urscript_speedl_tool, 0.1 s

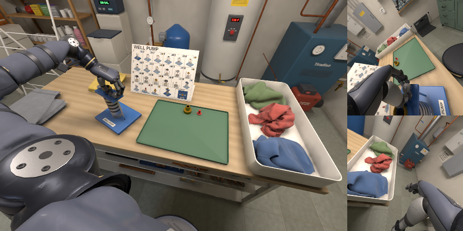R 536 312 107, 0 100 0, 59 0 81, 96, tips 15 -12 123, 21 106 124, 4 106 125, -13 107 122, -28 104 102. L -268 389 495, 0 100 0, -100 0 9, 19, tips 17 -30 124, 24 -64 125, 6 -64 125, -10 -43 56, -22 -42 51. Base. Head 36 47. Camera 586, 0 73 68, 100 0 0

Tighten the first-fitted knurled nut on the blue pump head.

speedl(in_tool([0.000, 0.000, 0.000, 0.00, 0.00, 0.00]), a=5) # right
rq_move(0) # right
set_thumb([0.000, 0.000, 0.000]) # right
set_index([0.000, 0.000, 0.000]) # right
set_middle([0.000, 0.000, 0.000]) # right
set_ring([0.000, 0.000, 0.000]) # right
set_little([0.000, 0.000, 0.000]) # right
speedl(in_tool([-0.004, 0.004, 0.005, 0.00, 0.00, -0.28]), a=5) # left
rq_move(242) # left
set_thumb([0.015, 0.134, 0.054]) # left
set_index([0.010, -0.059, 0.021]) # left
set_middle([0.001, -0.054, 0.025]) # left
set_ring([0.000, 0.000, 0.000]) # left
set_little([0.000, 0.000, 0.000]) # left
set_base([0.000, 0.000, 0.00])
set_head([0.00, 0.00])
